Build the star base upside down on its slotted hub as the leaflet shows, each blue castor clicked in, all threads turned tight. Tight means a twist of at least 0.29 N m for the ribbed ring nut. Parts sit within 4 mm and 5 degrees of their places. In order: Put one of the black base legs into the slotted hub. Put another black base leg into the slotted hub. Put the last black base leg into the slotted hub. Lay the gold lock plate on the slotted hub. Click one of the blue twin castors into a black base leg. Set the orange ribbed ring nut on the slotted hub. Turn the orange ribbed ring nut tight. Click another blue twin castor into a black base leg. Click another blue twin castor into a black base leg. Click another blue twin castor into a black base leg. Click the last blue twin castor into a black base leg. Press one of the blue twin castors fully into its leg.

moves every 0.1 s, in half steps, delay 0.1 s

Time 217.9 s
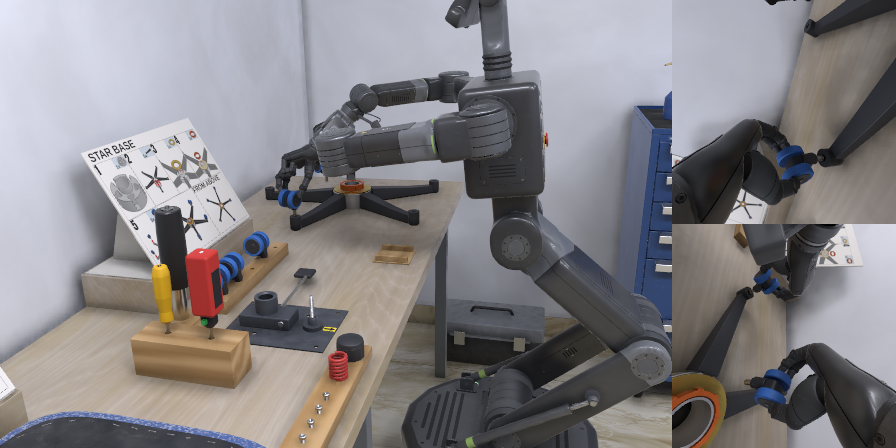C519 R485607736472588539420500441040t515518624i524574625m506574625r490543556l478541551e589560759 L463617679468585458580501441041t516481624i524426625m506426625r490457556l478458551e498574605

L501508497
L501510497
L502510499
Rt504538487i497480495 L502510499
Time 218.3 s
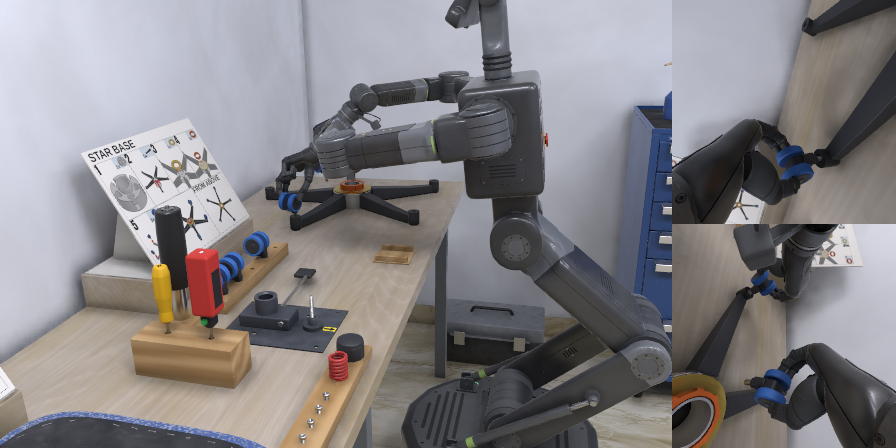C519 R485607736472588539420500441040t515518624i524574625m506574625r490543556l478541551e589560759 L463620679468585459580501441041t516481624i524426625m506426625r490457556l478458551e499576605

L503508496t502462487
L503508496
R501496497 L501508497
L501512497
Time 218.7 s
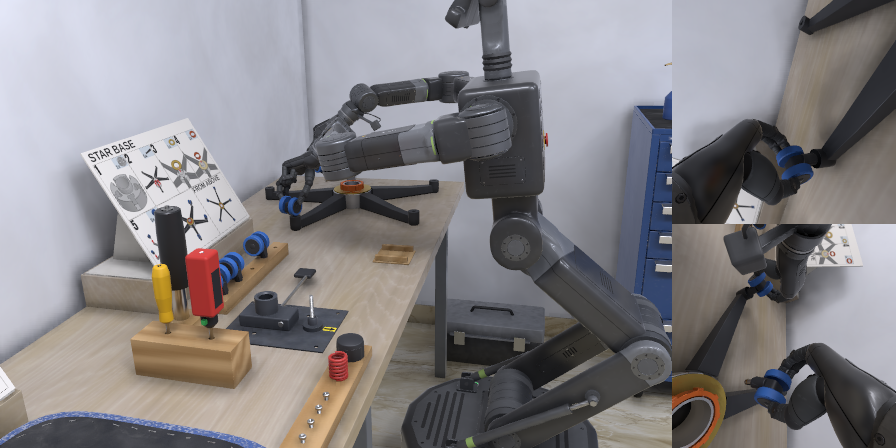C519 R485607736472588539420500441041t516518624i523574625m505574625r490543556l478541551e589560759 L463622679468585459580501440041t515481624i524426625m506426625r490457556l478458551e499577605

L501516497
L500520496
L500524496
L500528496499500498500
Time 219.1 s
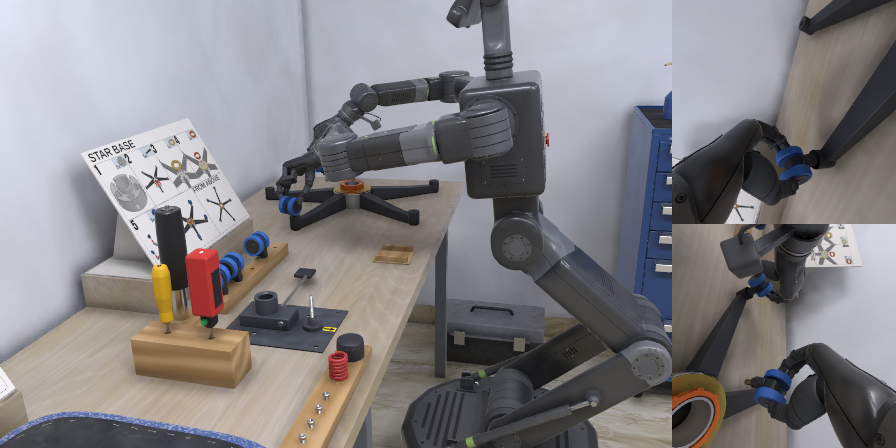C519 R485607736472588539420500441041t516518624i523574625m505574625r490543556l478541551e589560759 L463622680468585459580502441041t513481624i523426625m505426625r490457556l478458551e499578605

R499498498 L499498498500500500500
L499498494499500498500
hold
hold
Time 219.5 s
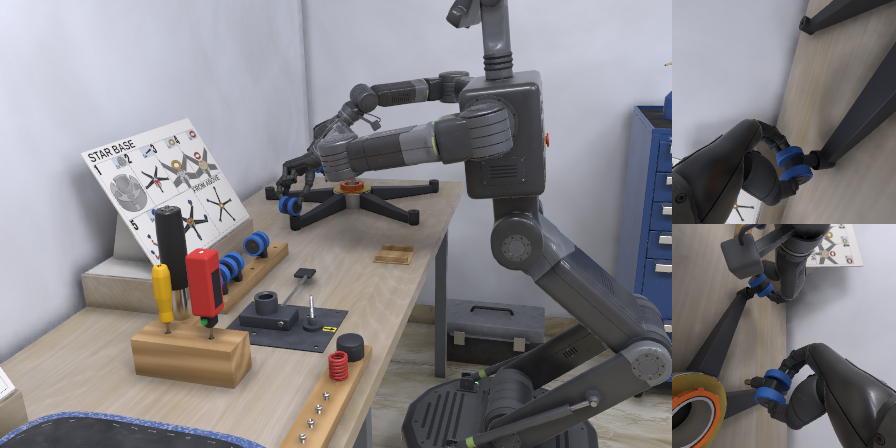C519 R485607736472588539420500441041t516518624i523574625m505574625r490543556l478541551e589560759 L463622680467585459581502441041t513482624i524426625m506426625r490457556l478458551e499578606

hold
hold
L502500495
L500498496499500498500
L498496496499502498500
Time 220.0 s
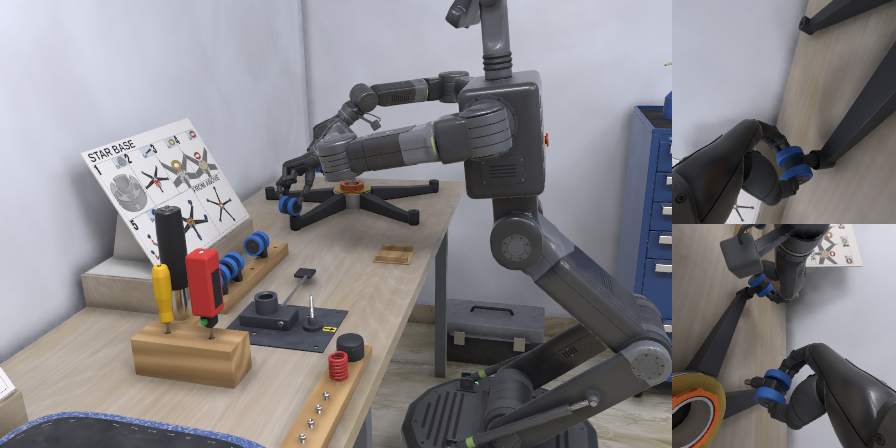C519 R485607736472588539420500441041t516518624i523574625m505574625r490543556l478541551e589560759 L463622680468585459580502441041t514482624i524426625m506426625r490457556l478458551e499578606

hold
Rt502538488 L496500497
hold
L498502496
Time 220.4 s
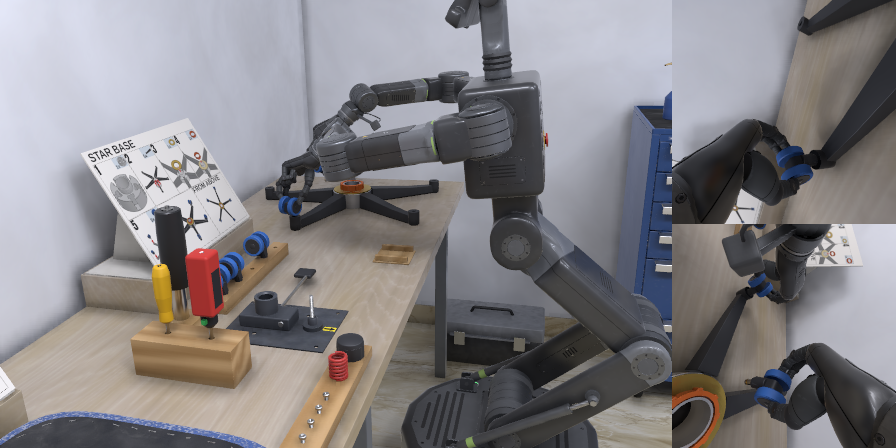C519 R485607736472588539420500441041t516518624i523574625m505574625r490543556l478541551e589560759 L463622680468585458580501440041t515482624i524426625m506426625r490457556l478458551e499577605

hold
Lt502461487i498519495m500518493
hold
hold
L501498497
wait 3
L501496497
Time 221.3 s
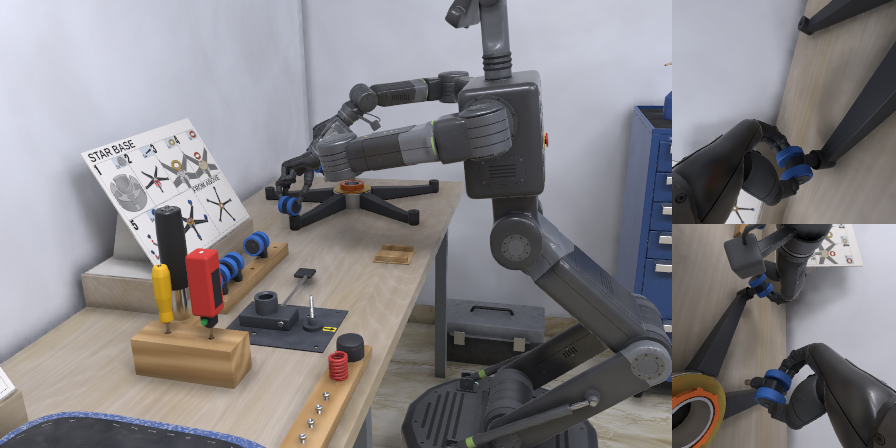C519 R484607736472588539420500441041t515518624i523574625m505574625r490543556l478541551e589560759 L463622680468585458580501440041t514482624i524426625m506426625r490457556l478458551e499577606

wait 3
R507496519500506500500 L501500497t501472493i499513497m499513496
R514496540501510502500 L500502496500502500500t500492499i500504499m500504499
R519496562501516502500 Lt500501500i500499500m500499500
R520498573503518501500 L500498496t500501500i500499500m500499500
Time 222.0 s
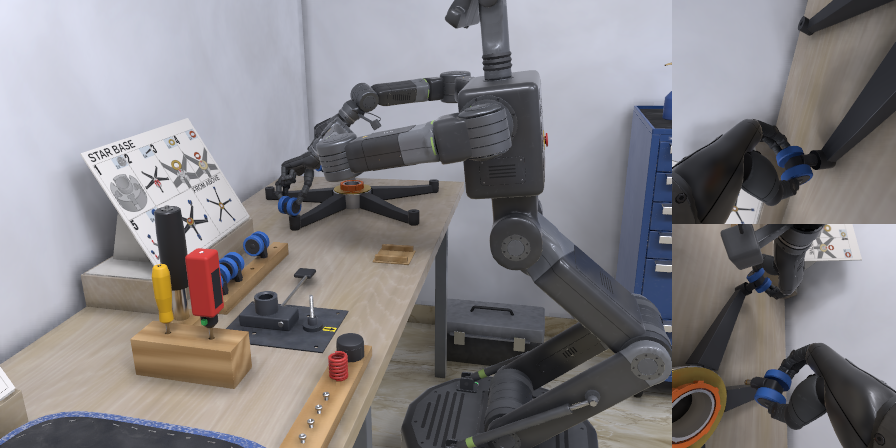C519 R486607740473588540417500444041t515518624i523574625m505574625r490543556l478541551e592560759 L463622680468585459580501440042t514482624i524426625m506426625r490457556l478458551e499577606

R522496581503520501500 L500478496t500501500i500498500m500498500
R523496585501520502500 L499452494t500501500i500497500m500498500
R522494578501520502500 L498434483502508499500t500506499i500494500m500494500r500501502l500501501e484458477
R521494570503518501500 L498434465502518499500t500506500i500494500m500494500r500502504l500501503e474458450
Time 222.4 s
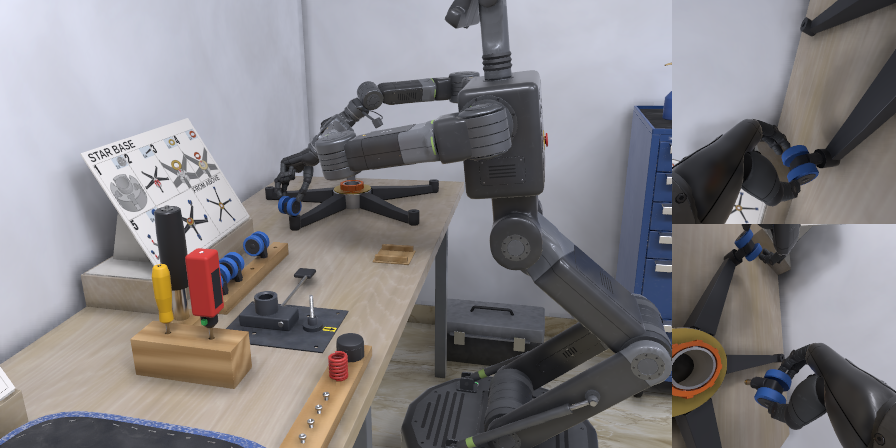C519 R491607757478587544410500455041t515518624i523574625m505574625r490543556l478541551e599560760 L462618680468585458580501440047t515485624i524424625m506423625r490457556l478458551e498576605

R517494554502514499500 L492456441502526499500t500503500i500496500m500496500l501502506e470476416
R513496543502512499500 L489482427501534497500r500501506l500501504e473496395
R510496533503510501500 L487494419501538497500e480502382
R507496523501506502500 L487496419503538496500t501499500r500500504l500500502e490504379
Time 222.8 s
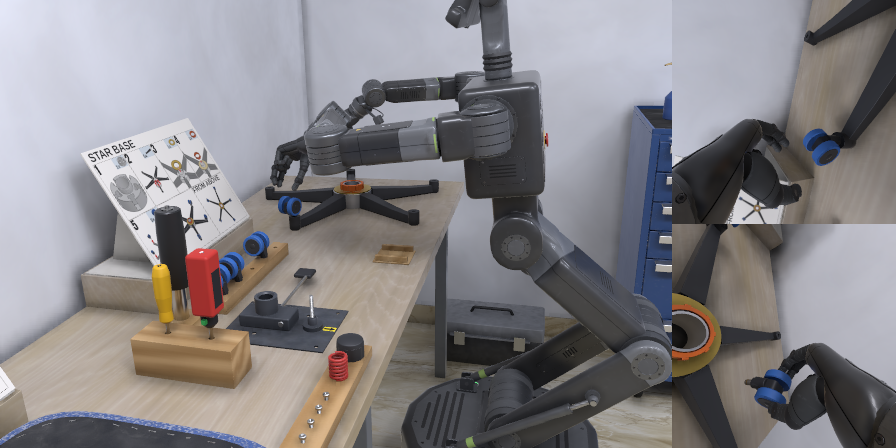C519 R495606770483587547406500466041t515518624i523574625m505574625r490543556l478541551e602560760 L460609670461586466567501426057t514490624i524418625m506418625r490459560l478460555e492570588

R506496511 L490498420503538496500e500502383
L489500418501538497500r500500502
L488498421501538497500t500499500l500500502
L486498420501538497500
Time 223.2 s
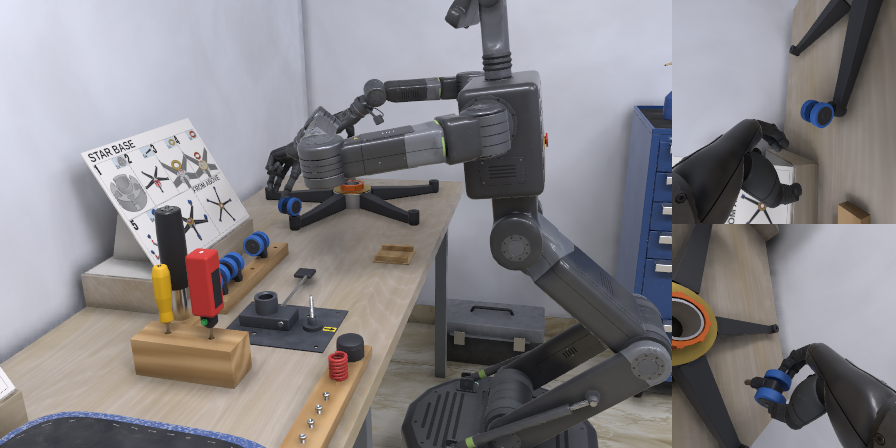C519 R496606773484587547405500468041t515518624i523574625m505574625r490543556l478541551e604561760 L457609653455587479544501410056t515489624i524418625m506418625r490459564l478460557e491571563

L486498420500538496500r500501501
L487500419500538496500l501500501
R502496499 L486500417500540496500l501501501
L485500418501540497500
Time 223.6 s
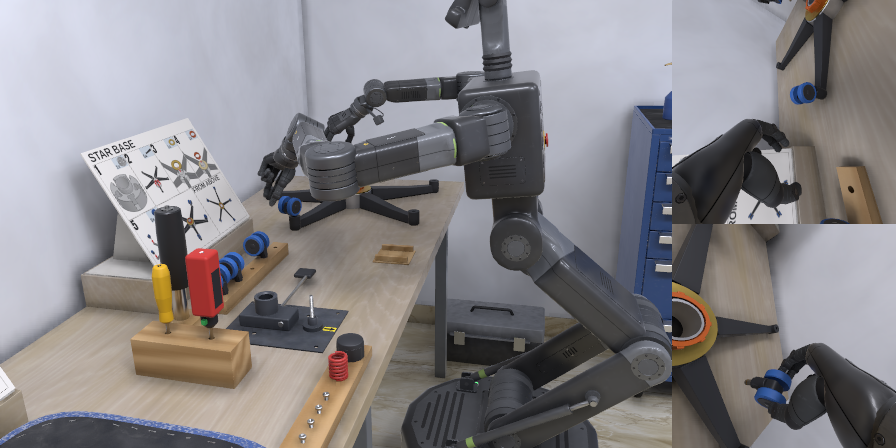C519 R496606773484586547405500468041t515518624i523574625m505574625r490543556l478541551e603561760 L453609637453588492517500402055t515488624i524418625m506418625r490460566l478460559e496570542

L484498421501538497500
L485500422501536497500
L487502430499532498500e525496462
L488504438499530498500e521498471
